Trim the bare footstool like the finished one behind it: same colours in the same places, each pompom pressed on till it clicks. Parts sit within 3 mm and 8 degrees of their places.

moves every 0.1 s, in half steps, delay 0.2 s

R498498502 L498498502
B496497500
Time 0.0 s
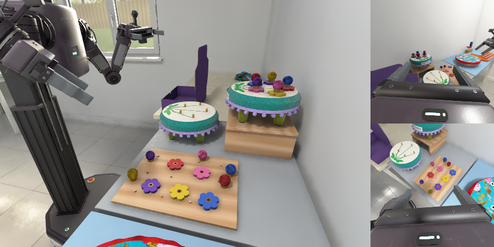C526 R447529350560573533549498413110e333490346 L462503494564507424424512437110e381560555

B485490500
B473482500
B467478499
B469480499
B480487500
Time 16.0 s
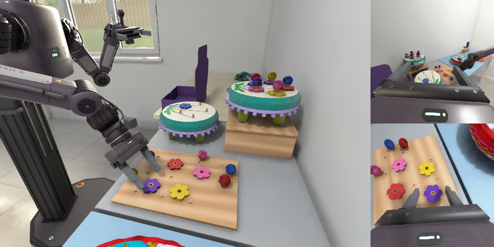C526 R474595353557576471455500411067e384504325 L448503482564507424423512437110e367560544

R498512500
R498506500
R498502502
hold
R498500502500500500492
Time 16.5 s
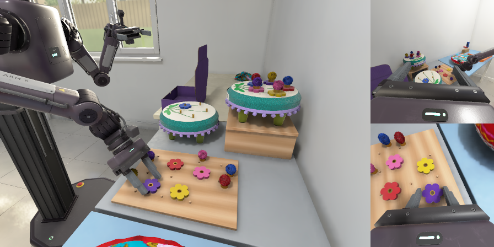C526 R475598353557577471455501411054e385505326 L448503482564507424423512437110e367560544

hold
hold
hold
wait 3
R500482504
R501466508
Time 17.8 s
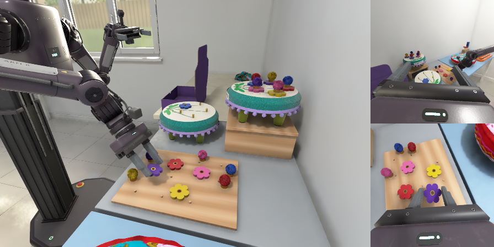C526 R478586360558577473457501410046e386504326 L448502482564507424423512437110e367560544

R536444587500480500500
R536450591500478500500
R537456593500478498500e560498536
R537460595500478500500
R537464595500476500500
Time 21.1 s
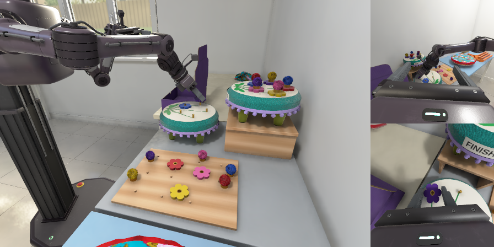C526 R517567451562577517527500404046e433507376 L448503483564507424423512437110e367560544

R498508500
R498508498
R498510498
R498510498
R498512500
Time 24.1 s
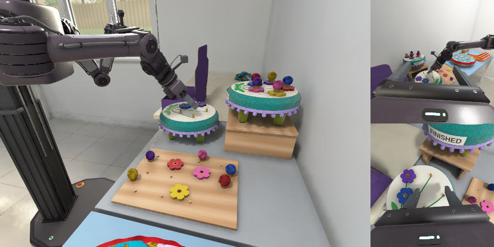C526 R506564423561576522534500406064e418505348 L448503483564507424423512437110e367560544

R465516407500488500500
R465526407500488500500
R466534411500488500500
R468546417500490500500
R471554426500490498500
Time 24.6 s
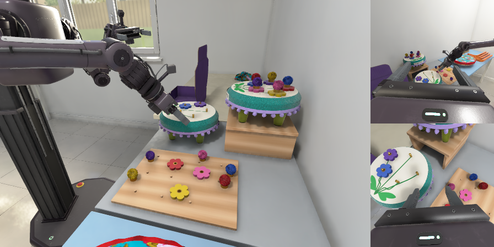C526 R495570394557576530546500411067e393503329 L448503482564507424423512437110e368560544

R478558442500492498500
R485554461500494500500
R492542477
R495526490
R496512498
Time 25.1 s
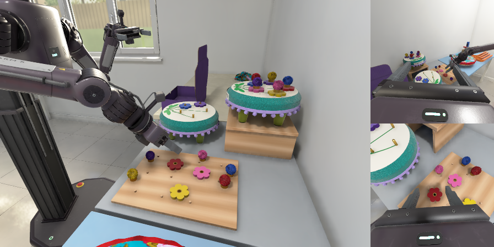C526 R489583378555576534553500415067e386504326 L448503482564507424423512437110e368560544

hold
hold
hold
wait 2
R498496506
hold
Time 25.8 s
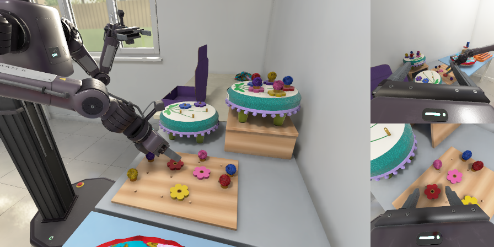C526 R489587377555576535553500415067e386504326 L448503482564507424423512437110e368560544

hold
hold
R506514504
R509530509e529508512
R507536509500498500500e525510512
R508532507
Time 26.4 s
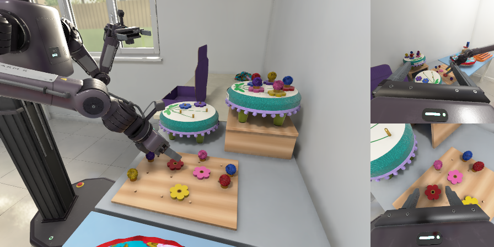C526 R489588378555576535553500415067e387505326 L448502482564507424423512437110e368560544

R502528504
R500520504500500500481
R498512502
R498506502
R498502502
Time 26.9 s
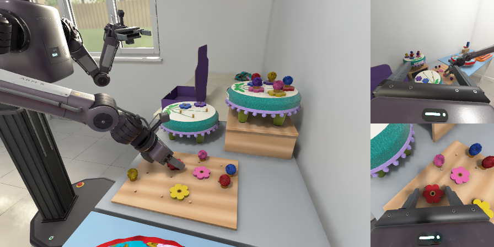C526 R491597379555576535554501416067e392508329 L448503482564507424423512437110e367560544

hold
R498500500500500500493
hold
hold
hold
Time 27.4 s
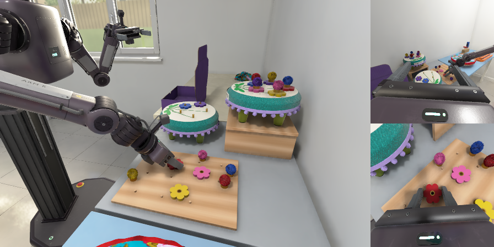C526 R491598379555576535554501416048e392508329 L448503482564507424423512437110e367560544

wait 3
R498482500
R498464502
R501440508
R505422516500502500500
R516414533500508500500
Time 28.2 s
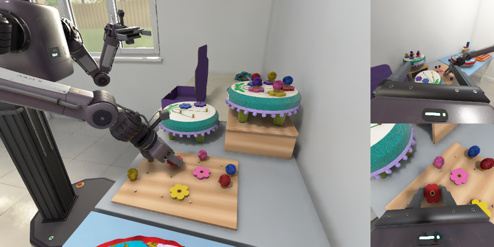C526 R491593379555576535554501416047e391507328 L448503482564507424423512437110e367560544

R524416550500510500500
R533426565500512500500
R541438573500514500500
R544450579500514500500
R546458584498514500500
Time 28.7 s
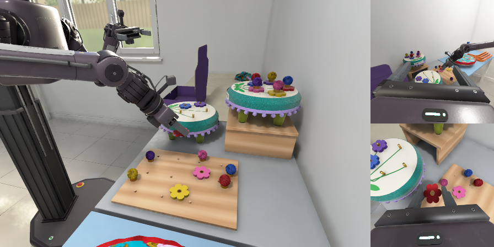C526 R499570394558576530545501411047e398504331 L448503482564507424423512437110e367560544

R548468588500514500500e582498564
R550476588500514500500
R550484588500514500500
R548492588500512500500
R541502577498510498500
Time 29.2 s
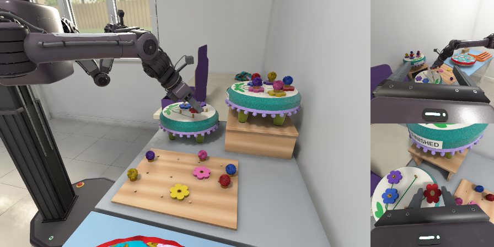C526 R512563415561576522534501406047e415504344 L448503483564507424424512437110e367560544

R532510560498508498500
R517514537
R507516517
R502510504
hold
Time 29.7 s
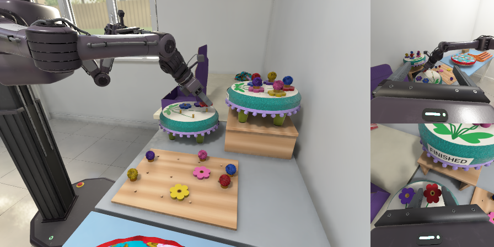C526 R522565432563576517527500404047e428506363 L448503483564507424423512437110e367560544

hold
hold
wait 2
R498498496
hold
hold
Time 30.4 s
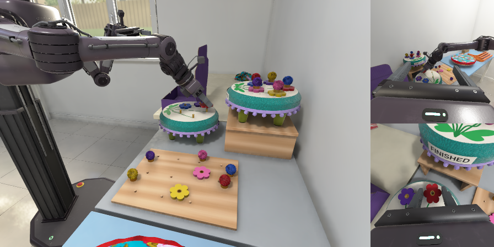C526 R522566432563576518527500404047e428507364 L448503483564507424423512437110e367560544

hold
R498502500
R498506502
R498508502
R498508500
R498508498
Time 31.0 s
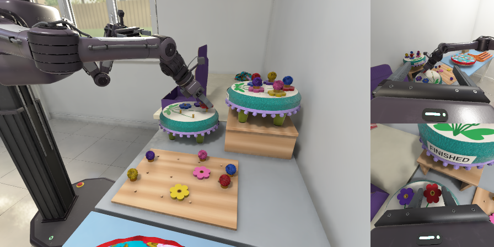C526 R522567432563576518527500404047e428507364 L448503483564507424423512437110e367560544

R498508498
R498510500
R496510500
R496512500
R498512500
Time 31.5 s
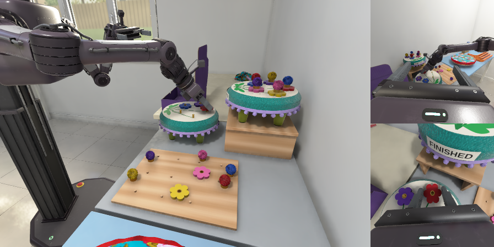C526 R523569432563576518527500404047e428508364 L448503483564507424423512437110e367560544

R498508500
hold
hold
hold
R498498500500500500511
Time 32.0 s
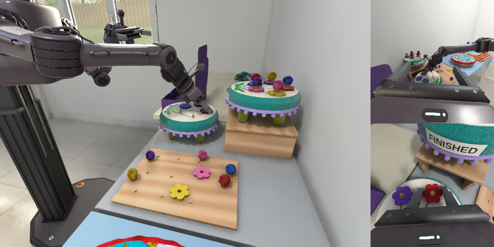C526 R522572432563576518527500404053e428509364 L448503483564507424423512437110e367560544

hold
hold
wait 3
R498484498
R496468494
R488462473502502500500
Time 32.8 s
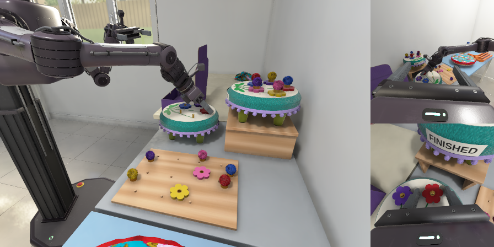C526 R522572432563576518527500404064e428509364 L448503483564507424423512437110e367560544

R482466449500506500500
R479480424500512500500
R479496408500518500503
R479510402500524500500
R479516404500526500500
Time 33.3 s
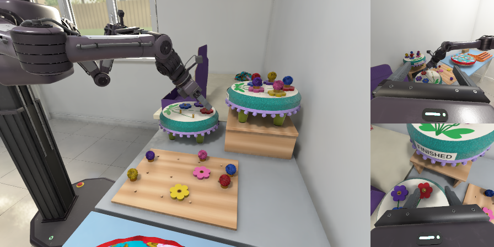C526 R519565422564576515522500402064e424506356 L448503483564507424423512437110e367560544

R479520406500528500500
R481524406500530500500
R481528406500528500500e472500472
R483532409500528500500e476498476
R484540413500526500500
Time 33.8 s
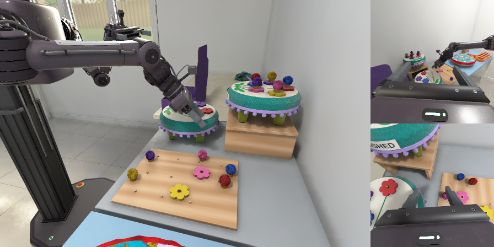C526 R514570395565576498497501400067e414507344 L448503483564507424423512437110e367560544

R484546417498524500500
R487546433498520500500
R491544453500514500500
R496534474500508500500
R497522488
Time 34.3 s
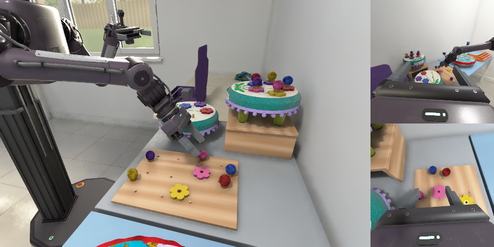C526 R510581371563576483473500404067e407509338 L448503482564507424423512437110e367560544

R498510498
hold
hold
hold
hold
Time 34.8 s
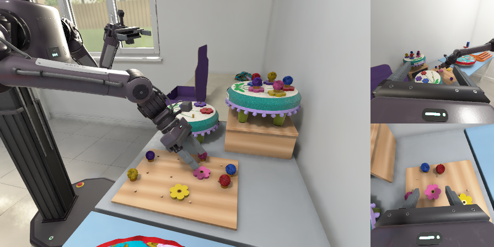C526 R510587367562576481470500405067e406510338 L448503482564507424423512437110e367560544

R498498502
R498498504
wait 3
R504512498
R510528497
R510536497
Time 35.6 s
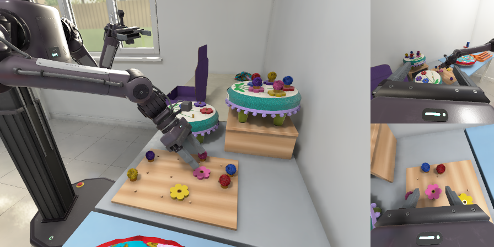C526 R510588368562576481470500405067e406510338 L448503482564507424423512437110e367560544

R508534499500502498500
R504528498
R500520500500500500481
R496512500
R498506502
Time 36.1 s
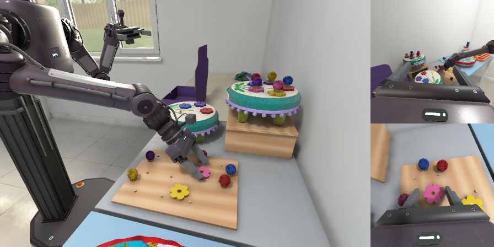C526 R513597367562576480469501405067e409514341 L448503482564507424423512437110e367560544

hold
hold
R498498500500500500493
hold
hold
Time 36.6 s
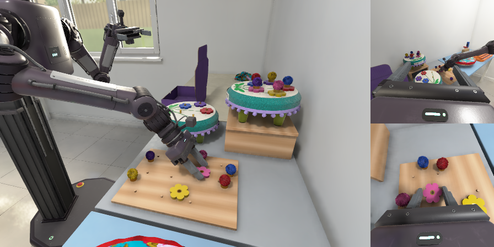C526 R513598367562576480469501405049e409515342 L448503483564507424423512437110e367560544

R498498500500500500490
hold
R498498500500500500503
hold
R498496500500500500497
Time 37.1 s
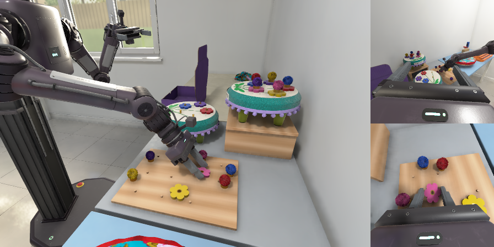C526 R512598367562576480469501405042e409515342 L448503483564507424423512437110e367560544

R498486502
R498470506500500500493
R493452520500498500500
R487440537500496500500
R484430555500490500490
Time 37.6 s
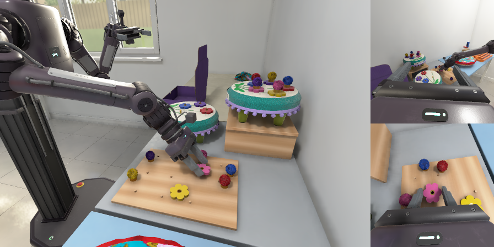C526 R512593368562576481470501405047e408513340 L448503482564507424423512437110e367560544

R479430569500482500500
R478432577500478500496
R476438580500476500500
R476442584500472500500
R476448588500472500500
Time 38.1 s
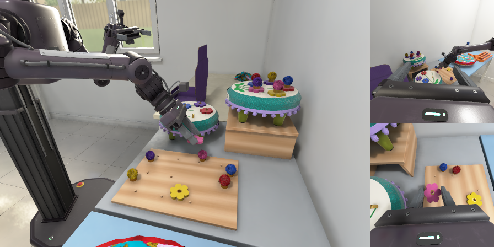C526 R508576385565576490484501401043e408509339 L448503483564507424423512437110e367560544

R473452592500472500500
R471460594500472500500e523490518
R473468596500474500500e528490522
R471480596500476500500e530498528
R474498586500480500500e528508530
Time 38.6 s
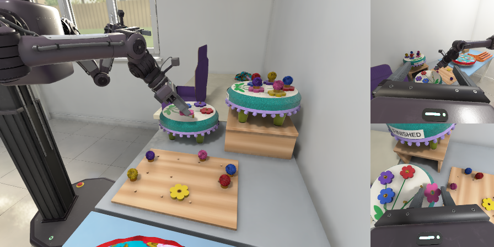C526 R501563410565576508511500401043e412506342 L448503483564507424423512437110e367560544

R477514569500484500500e522510526
R485520545502490500500
R490518523
R495512508
R496504502
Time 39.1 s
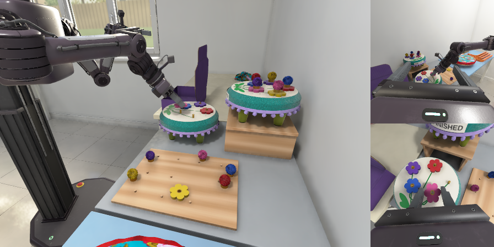C526 R496565429563576517526501403043e418507349 L448503483564507424423512437110e367560544

hold
R498498500
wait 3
R498498498
hold
hold
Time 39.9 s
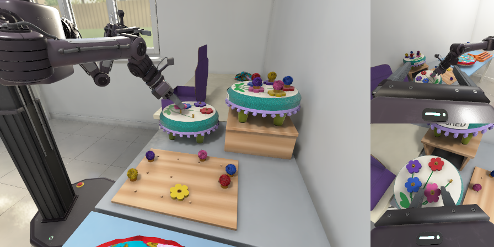C526 R495566430563576518526501403043e418508349 L448503483564507424423512437110e367560544

hold
R498502500
R500508500
R498510502
R498508502
R498508500
